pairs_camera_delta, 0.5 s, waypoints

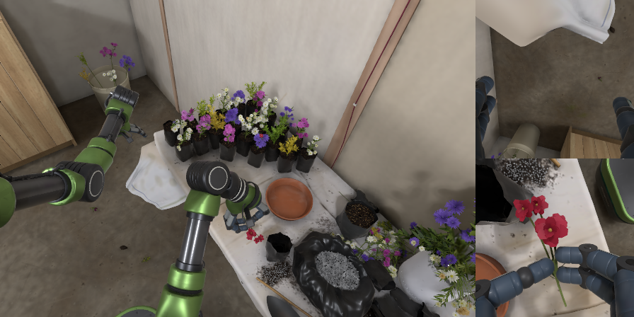R 26 182 807, 11 72 69, -95 27 -14, 1, tips 0 -9 129, 12 9 131, -12 8 131. L -438 -60 1170, -3 44 90, -75 59 -31, 126, tips 0 75 145, 12 -74 147, -12 -74 147. Camera 1546, 5 -61 -79

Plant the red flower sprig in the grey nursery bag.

R: position x=+113 y=-59 z=-61 rotation rx=-21.6 ry=+5.7 rz=-24.0 grip=-1 thumb thumb_x=+0 thumb_y=+3 thumb_z=-2 index index_x=+0 index_y=-3 index_z=-2 middle middle_x=+0 middle_y=-2 middle_z=-1 | L: position x=+0 y=+0 z=+0
